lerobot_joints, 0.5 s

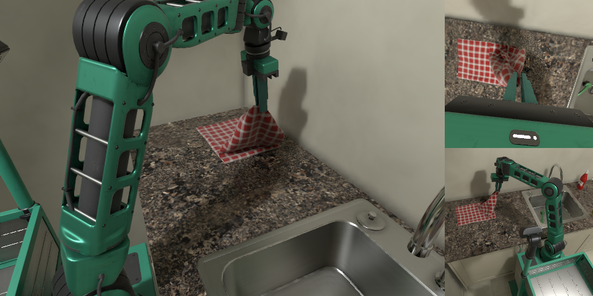R joints -13 16 28 80 28 71 10, 791 252 1126, 16 12 -98, 3 -99 -12, 12. Camera 396 -430 1444, 30 81 -51, 92 -38 -5
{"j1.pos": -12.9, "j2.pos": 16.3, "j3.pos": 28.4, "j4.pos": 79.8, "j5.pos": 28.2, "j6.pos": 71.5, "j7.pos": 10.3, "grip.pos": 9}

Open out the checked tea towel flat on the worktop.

{"j1.pos": 13.3, "j2.pos": 14.5, "j3.pos": 41.0, "j4.pos": 94.2, "j5.pos": 9.2, "j6.pos": 64.8, "j7.pos": 16.0, "grip.pos": 5}
